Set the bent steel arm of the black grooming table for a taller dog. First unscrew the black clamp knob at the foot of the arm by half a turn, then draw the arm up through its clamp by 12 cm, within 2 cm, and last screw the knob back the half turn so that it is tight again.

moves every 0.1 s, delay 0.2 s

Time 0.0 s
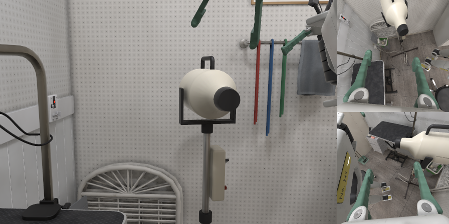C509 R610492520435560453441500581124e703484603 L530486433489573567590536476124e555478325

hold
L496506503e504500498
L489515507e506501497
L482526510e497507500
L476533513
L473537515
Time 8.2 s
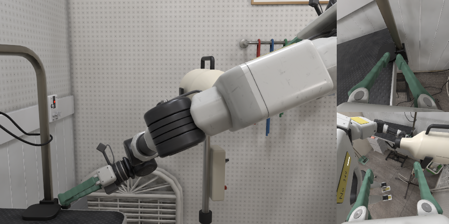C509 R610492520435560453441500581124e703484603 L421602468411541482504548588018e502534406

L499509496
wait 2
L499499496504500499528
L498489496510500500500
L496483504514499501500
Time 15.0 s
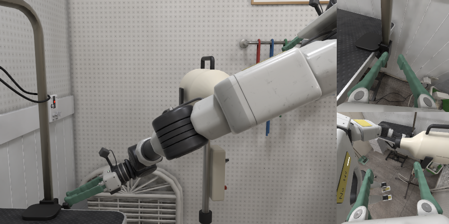C509 R610492520435560453441500581124e703484603 L420609483411540481481504598029e505540422

L509489502
L510475500
L509469494
L504480479
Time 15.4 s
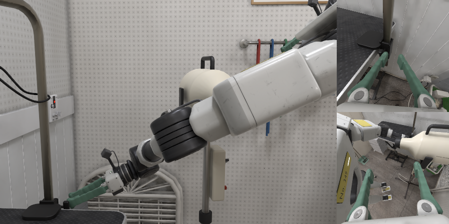C509 R609492520436560453441500581124e703484603 L422608483411541481481504598030e505541420

L498494468500499500497
L493506475
L491510492500500500495
L492510501
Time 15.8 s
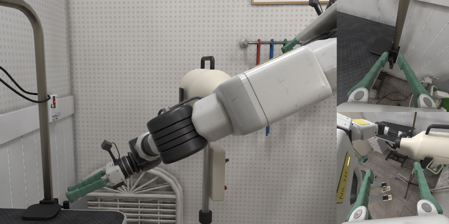C509 R610492520435560453441500581124e703484603 L423601473411541481481503598027e503538409

L495508503
hold
hold
L500500500
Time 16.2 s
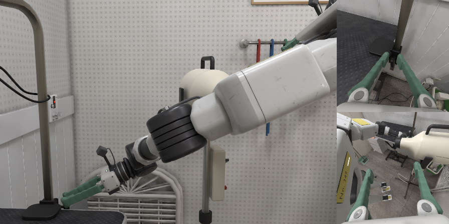C509 R610492520435560453441500581124e703484603 L420605473411541481481504598024e503538410

L500501501500500500483
hold
hold
hold
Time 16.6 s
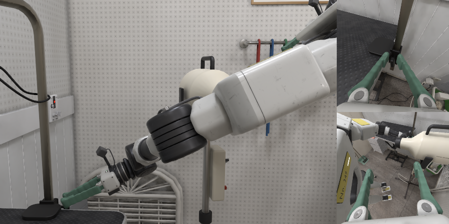C509 R610492520435560453441500581124e703484603 L420605473411541481481504598023e503538411

hold
hold
hold
L500499501500500500504
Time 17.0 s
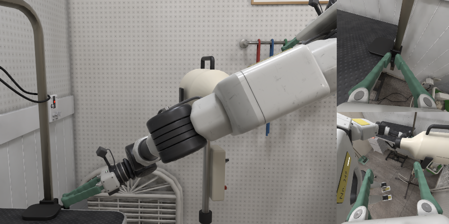C509 R610492520435560453441500581124e703484603 L420605473411541481481503598012e503538411

hold
hold
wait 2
L500500504493503498500
L500500507486507497500
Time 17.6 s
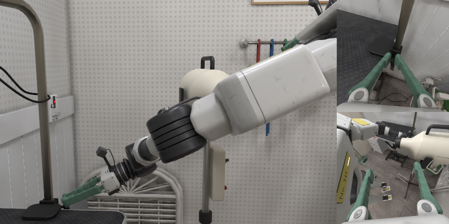C509 R609492520435560453441500581124e703484603 L420605473411541481481503598012e503538410

L500501508484508497500
L500501508484508496500
L500502507484508496500
L499502507484509496500
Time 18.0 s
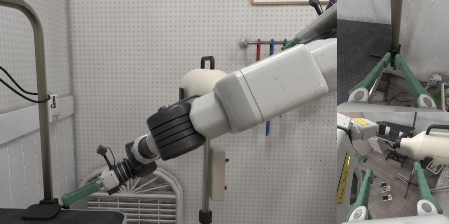C509 R610492520435560453441500581124e703484603 L420605474411541480487519597011e503537413

L499503507484509496500
L499503506484509496500
L499504506484509496500
L499504506484508496500
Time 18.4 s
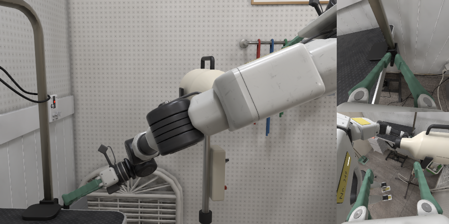C509 R610492520435560453441500581124e703484603 L420605475411541480499542591011e502536416

L499504505483508495500
L499505505483509495500
L499505505484509496500
L500505504484509495500
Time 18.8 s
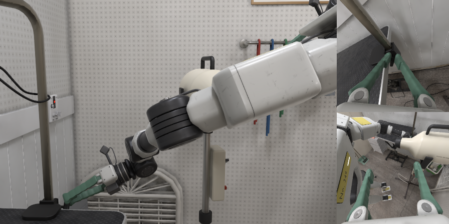C509 R610492520435560453441500581124e703484603 L420606477411541480511563577011e502534420

L500505504484509495500
L500505503483509495500
L500505503483508495500
L500505503483508495500
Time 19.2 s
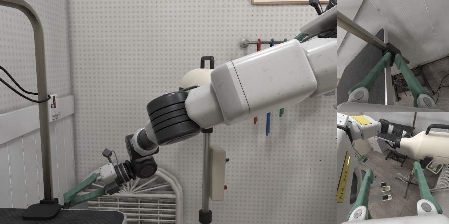C509 R610492520435560453441500581124e703484603 L420607478411540481523578559012e502532423

L500505502483509495500
L500505502483509494500
L500505501483508494500
L500505501483508495504
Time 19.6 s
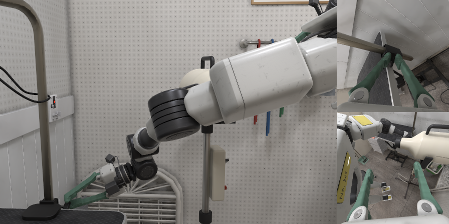C509 R610492520435560453441500581124e703484603 L421608478410540481532588535012e502531427

L500505501483509495500
L501505500483509494500
L501505500484508494500
L501505500484507495500
